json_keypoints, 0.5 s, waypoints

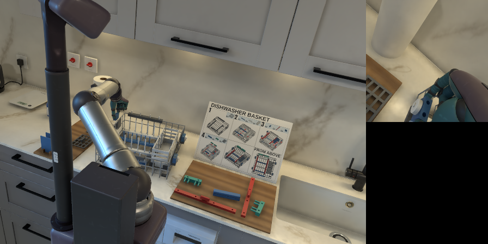R 672 405 121, -1 2 -100, 99 12 -1, 22, tips 15 22 124, 15 71 126, 7 45 63, -10 43 56, -22 41 51. Base. Camera -625 -316 900, 85 23 -47, 33 -94 13
{"arm": {"points": [673.2, 402.8, 241.3, 651.5, 402.5, 121.5, 692.8, 407.5, 121.2], "thumb": [15.2, 21.6, 124.4], "index": [14.9, 71.3, 125.6], "middle": [6.6, 45.2, 62.6], "ring": [-10.5, 43.4, 55.7], "little": [-22.0, 41.4, 51.0]}, "base": [0.0, 0.0, 0.000]}

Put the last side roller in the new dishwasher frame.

{"arm": {"points": [672.1, 401.4, 235.5, 658.1, 402.3, 115.5, 684.6, 405.5, 115.4], "thumb": [16.0, 36.6, 121.5], "index": [17.3, 56.0, 121.5], "middle": [6.6, 44.4, 63.3], "ring": [-10.2, 42.8, 55.8], "little": [-21.3, 40.4, 51.9]}, "base": [0.0, 0.2, 0.000]}
